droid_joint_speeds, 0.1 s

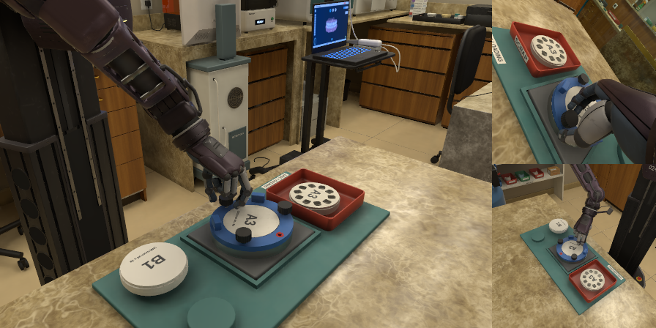R joints 97 41 -144 121 17 -52 114, 441 -153 65, -2 -1 -100, 99 11 -2, 32, tips 13 17 105, 20 62 105, 6 62 106, -8 34 55, -18 33 50. Torso joints 776. Base. Camera 699 -678 427, -34 82 -45, 92 39 0

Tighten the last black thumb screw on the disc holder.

[0.18, 0.25, -0.21, -0.42, -0.46, 1.72, -1.45, 0.60, 0.000, 0.000, 0.000, 0.000, 0.000, 0.000, 0.000, 0.000, 0.000, 0.000, 0.000, 0.000, 0.000, 0.000, 0.000, 0.000, 0.000, 0.000, 0.00]
